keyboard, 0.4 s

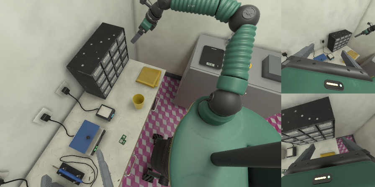R -35 560 684, -51 83 22, 39 0 92, 110. L -163 361 -9, -44 43 79, 89 10 44, 110. Base. Camera 884, -2 89 46, 100 3 0

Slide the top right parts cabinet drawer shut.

esc
